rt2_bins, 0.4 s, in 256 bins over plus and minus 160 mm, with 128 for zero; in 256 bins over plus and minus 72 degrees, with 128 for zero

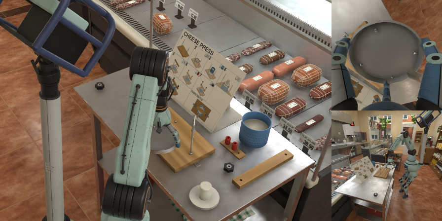R 442 106 120, 0 -1 -100, 9 100 -1, 142, tips 0 -87 143, 73 41 144, -73 41 144. Base. Camera -786 -407 1388, 71 28 -65, 40 -91 4

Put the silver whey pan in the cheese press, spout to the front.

0 160 148 119 128 128 156 5 128 128 128 128 128 128 128 128 128 128 128 128
